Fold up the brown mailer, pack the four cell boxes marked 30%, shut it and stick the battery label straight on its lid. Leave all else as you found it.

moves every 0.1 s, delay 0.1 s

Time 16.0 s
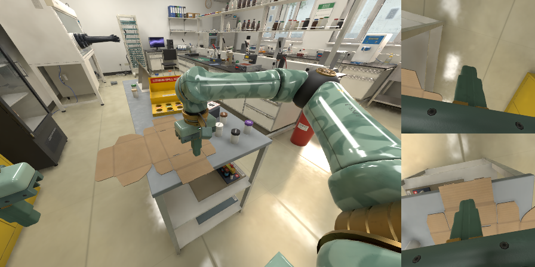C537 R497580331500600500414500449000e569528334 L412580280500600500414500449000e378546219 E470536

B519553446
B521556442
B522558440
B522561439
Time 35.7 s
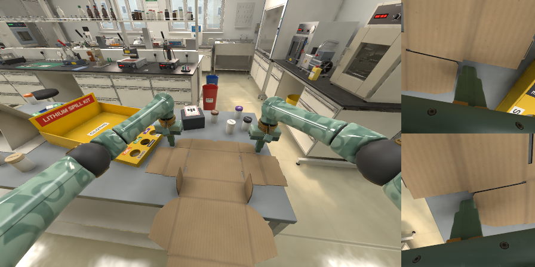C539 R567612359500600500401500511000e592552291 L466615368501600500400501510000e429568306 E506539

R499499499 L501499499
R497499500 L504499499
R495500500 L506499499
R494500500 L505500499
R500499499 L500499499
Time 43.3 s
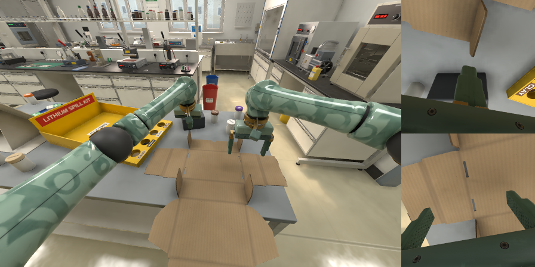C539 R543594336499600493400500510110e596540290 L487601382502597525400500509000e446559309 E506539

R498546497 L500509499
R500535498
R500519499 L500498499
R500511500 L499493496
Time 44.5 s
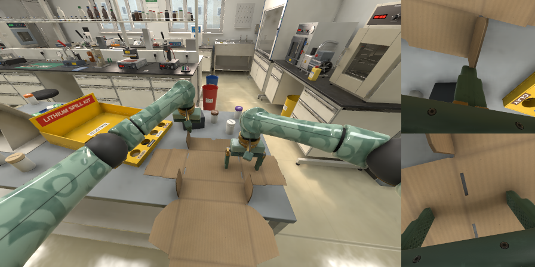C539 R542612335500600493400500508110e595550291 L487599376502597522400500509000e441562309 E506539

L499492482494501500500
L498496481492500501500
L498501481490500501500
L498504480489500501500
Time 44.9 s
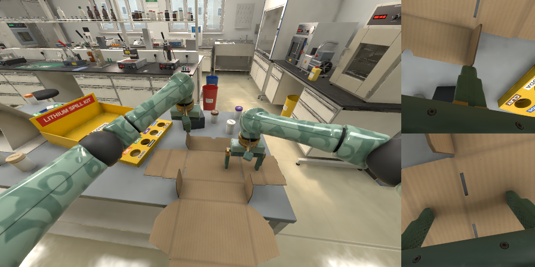C539 R542612335500600493400500508110e595550291 L486594369501599516400500510000e438561310 E506539

L498506479489500501500
L498508481490500501500
L498510482491500501500
L498512483491500501500
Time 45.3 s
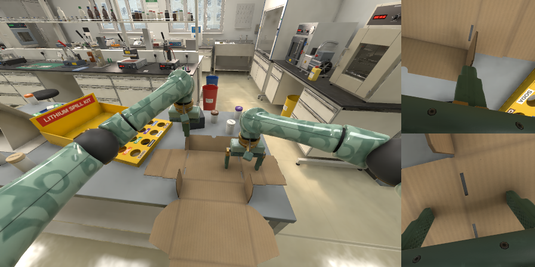C539 R542612335500600493400500508110e595550291 L485594360501600502400500510000e436559310 E506539

R500513499497501498500 L498513485492500501500
R501513499491501499500 L498514486494500501500
R501512500486501499500 L498514488
R500513500490501499500 L499513494
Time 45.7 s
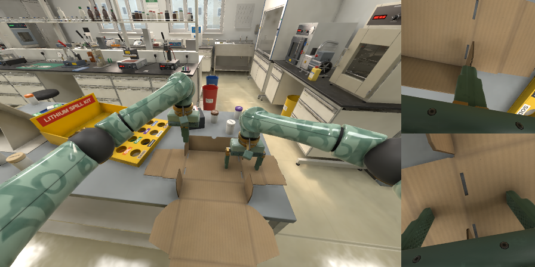C539 R542612336499599489400500508110e593550292 L485595353500600493400500510000e433559310 E506539

hold
R501513499498501498500
hold
L499509503
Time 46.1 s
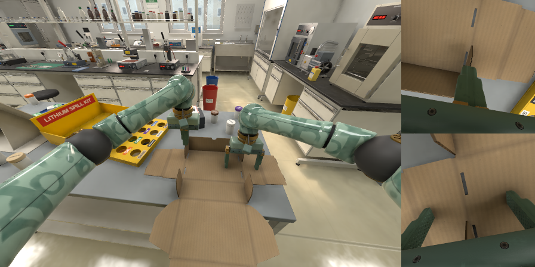C539 R542612336499598481400500508110e590550293 L485596351500600492400500510000e432559310 E506539

R501513499497501498500
R501513499491500498500 L499509499
R501513499485499499500 L498509496
R501512499483499499500 L498508495
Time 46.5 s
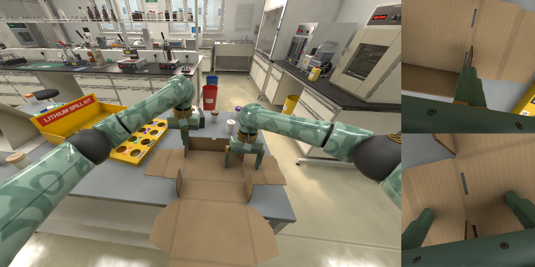C539 R542611335498597476400500508110e588550294 L485596350499600492400500510000e431559310 E506539

R501513499484499499500 L499507496
R501513499487499498500
R501514499490499498500
hold
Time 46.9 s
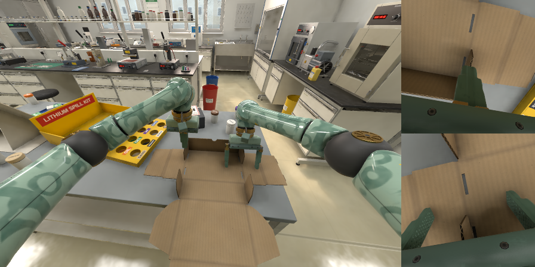C539 R542611335496589455400500508110e576551297 L484597348499600492400500510000e429560309 E506539

R502514498497499498500 L501505500
R502514498
hold
L501502501
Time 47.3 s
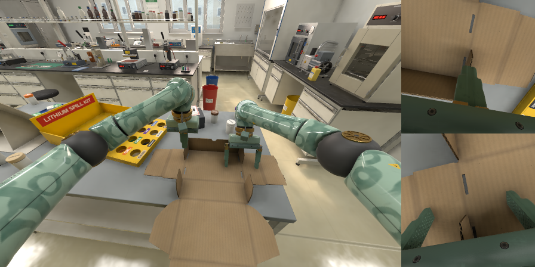C539 R542611336496588453400500508110e574552298 L484597348499600492400500510000e429560310 E506539

L500492499
R501513498 L500480495
L499481485498499500500
L498489473497499501500
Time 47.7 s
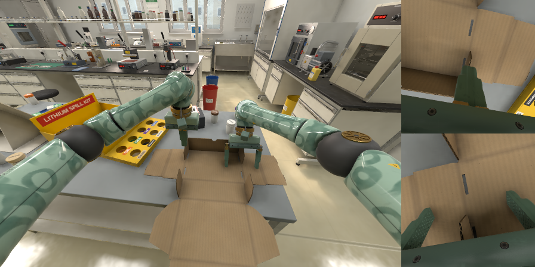C539 R542611336496588452400500508110e574552298 L484591345499600492400500510000e428556310 E506539

L496495461496500501500e477485497
L496497452495500500500
L495497448494499500500
L495497448494499501500
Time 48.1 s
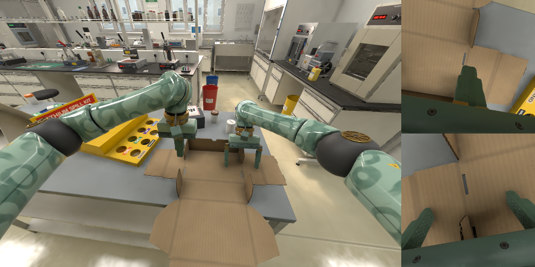C539 R542611336496588452400500508110e574552298 L482589326499599487400500509000e418550309 E506539

L495499451493499501500
L496503454492499501500
L497515462489500501500
L498527471486500501500e498525496
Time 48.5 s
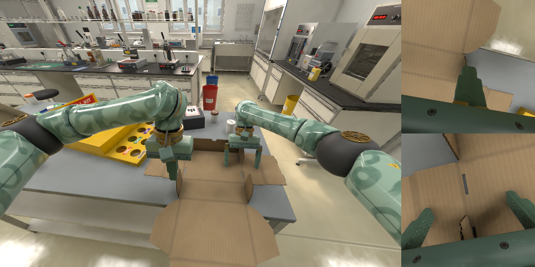C539 R542611336496588452400500508110e574552298 L480589304498598478400500508000e411547307 E506539

L499534486485500501500
L501535499486500501500
L502522508492500500500
L501507512
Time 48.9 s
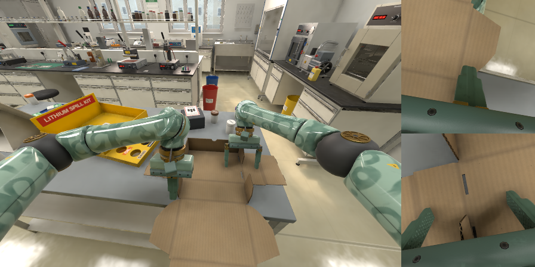C539 R542611336496588452400500508110e574552298 L480603298497591458400500508000e412559305 E506539

L501498511500500500500
L501494510
L501492510
L501492511
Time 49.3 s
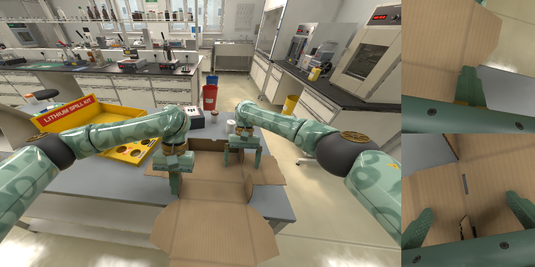C539 R542611336496588452400500508110e574552298 L480601302497591458400500508000e413559306 E506539

L501492513
L501492514
L501494516
L501495518
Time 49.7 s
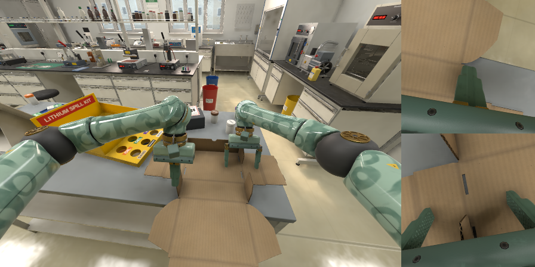C539 R542611336496588452400500508110e574552298 L481597307497591458400500508000e414555307 E506539

L501497521
L501499522
L501501523
L501504524
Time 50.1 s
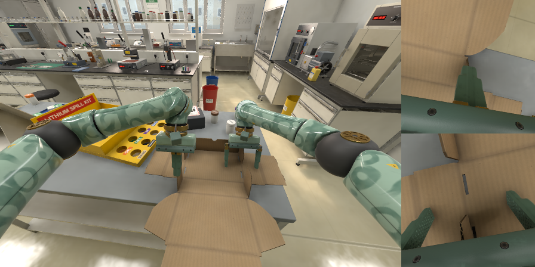C539 R542611336496588453400500508110e574552298 L482594314497590457400500508000e417552309 E506539

L501507525
L501508523
L500511521
R502513498 L501513520
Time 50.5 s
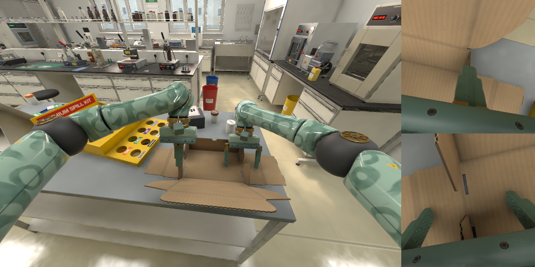C539 R542611336496588453400500508110e573552298 L482593322497590458400500507000e421550310 E506539

L500516518
L500517513
L499515507
hold
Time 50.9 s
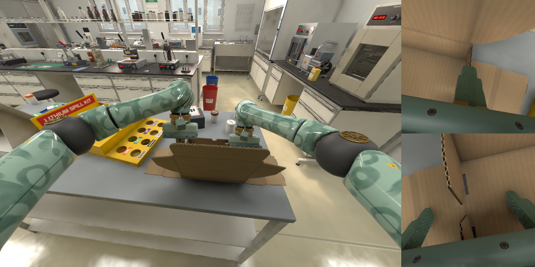C539 R542611336496588452400500508110e573552298 L482595329497591459400500507000e425550311 E506539

hold
hold
L500512503
L501512508
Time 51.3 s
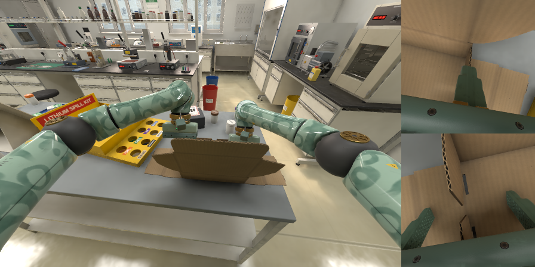C539 R542611336496588452400500508110e573552298 L482595330497591459400500507000e425551311 E506539

L501511510
L501510509
hold
L500506502
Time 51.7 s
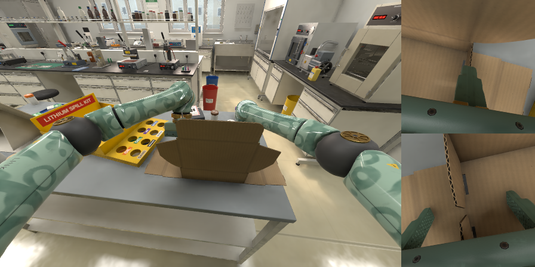C539 R542611336496588452400500508110e574552298 L483597333497591459400500508000e429551311 E506539

hold
hold
R502508498497499499470 L500505503
R502504497497499500460 L500505504
R502504497498499500460
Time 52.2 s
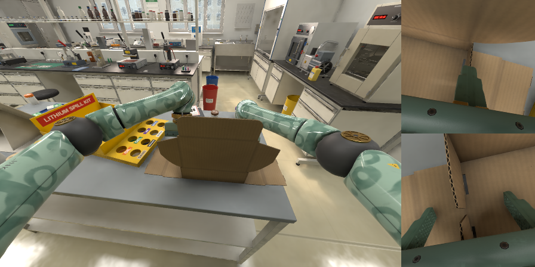C539 R542611335496588452400500508086e574552297 L483597333497591458400500507000e429551310 E506539

R501503498498500500460
R501503498497500500460 L500502500500500500500
R501504498498500500467
R501504498
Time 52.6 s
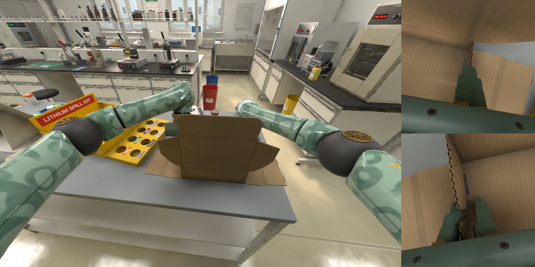C539 R542611335496588452400499507009e574552297 L483597333497591458400500508000e429551310 E506539

L500503500
hold
L500498501
L499485504504501499500
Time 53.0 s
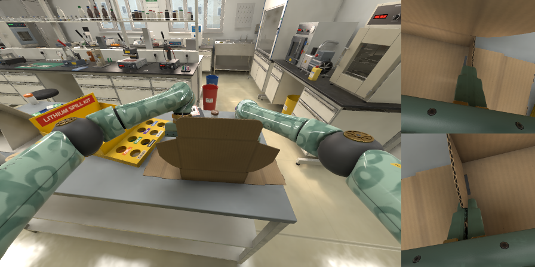C539 R542611335496588452400500507003e575551297 L483598333497591458400500508000e429552310 E506539

L497472507507501498500
L492476506507500497500
L485488506505499496500
L473496507504498492500
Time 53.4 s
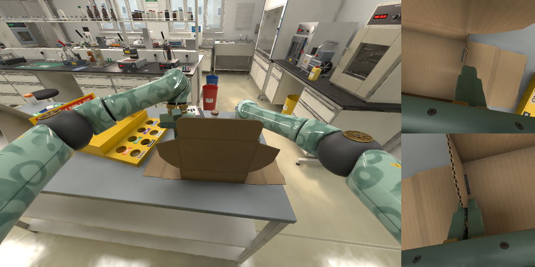C539 R542611335496588452400500507003e574551297 L480589336500594467400503508000e425547310 E506539

L463501508504498488500
L458504508505497487500
L457504509505497488500
L457504509505497488500
